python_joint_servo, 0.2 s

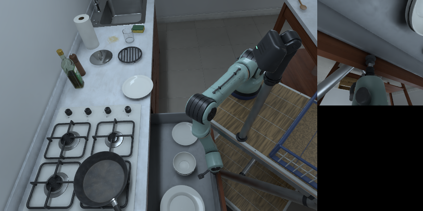R joints -90 78 11 115 -138 7 -38, 121 324 166, -9 -13 -99, 100 -3 -8, 40. Camera 0 761 1392, 47 -37 -80, -70 -71 -9
arm.servo_j([-1.567, 1.354, 0.184, 2.016, -2.402, 0.131, -0.656])
arm.gripper.move(0.040)

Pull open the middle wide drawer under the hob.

arm.servo_j([-1.568, 1.354, 0.185, 2.017, -2.404, 0.131, -0.652])
